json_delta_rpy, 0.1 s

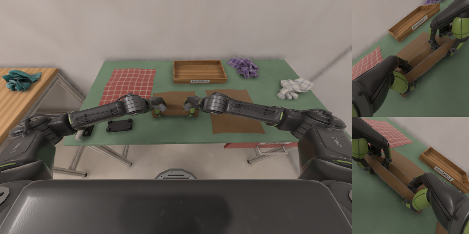R 448 -64 867, -2 21 -98, 96 27 4, 25, tips 20 24 125, 23 67 126, 6 62 125, -10 40 59, -21 40 54. L 446 73 865, -2 -20 -98, -97 26 -3, 20, tips 18 -28 124, 24 -66 125, 7 -60 123, -10 -40 60, -21 -41 54. Base. Head 0 58. Camera 92 0 1389, 53 0 -85, 0 -100 0

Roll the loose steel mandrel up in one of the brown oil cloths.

{"right": {"position": {"x": 0.0, "y": -0.4, "z": 0.3}, "grip": 0.11, "thumb": {"thumb_x": 0.4, "thumb_y": 1.1, "thumb_z": -0.9}, "index": {"index_x": -0.4, "index_y": -1.6, "index_z": 0.3}, "ring": {"ring_x": 0.1, "ring_y": 0.9, "ring_z": -1.7}}, "left": {"grip": 0.05, "little": {"little_x": 0.0, "little_y": -0.6, "little_z": -1.4}}}
